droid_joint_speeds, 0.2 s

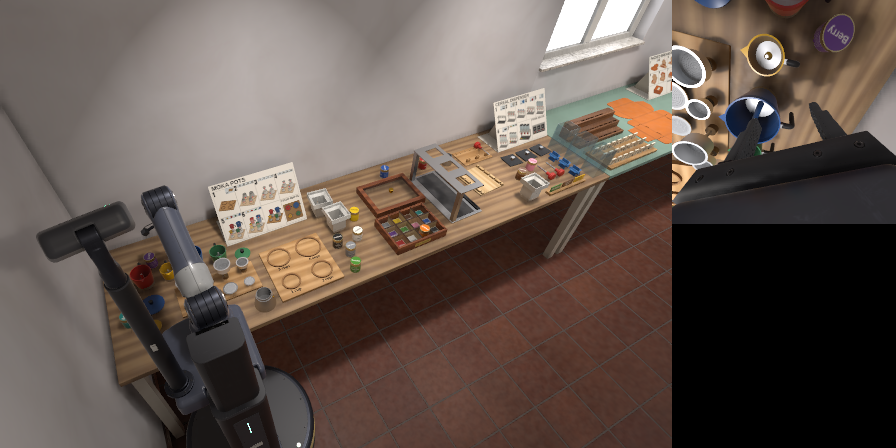R joints -6 59 67 -2 53 66, 615 49 150, 2 -3 -100, 86 52 0, 72. Torso joints 589. Base. Camera -763 -24 1510, 62 -32 -72, -45 -89 1

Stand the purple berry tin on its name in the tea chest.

[-0.32, 0.35, -0.71, 0.08, 0.41, 0.29, 0.35, 0.000, 0.000, 0.000, 0.00]
